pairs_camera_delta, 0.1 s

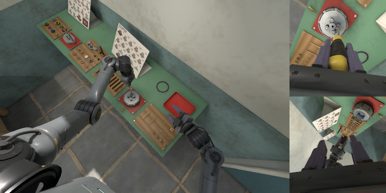R 153 84 729, -38 -48 79, -44 84 30, 52. L -110 -95 908, 1 40 91, 35 -86 38, 33. Base. Head 31 67. Camera 1837, 0 -39 -92

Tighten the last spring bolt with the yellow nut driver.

R: position x=+0 y=+0 z=+0 rotation rx=+0.1 ry=+0.0 rz=+0.1 | L: position x=+0 y=-2 z=-6 rotation rx=-0.1 ry=-5.3 rz=-11.2 grip=-33 | base forward=+0 left=+0 turn_left=+0.0 | head pan=-0.1 tilt=+0.0
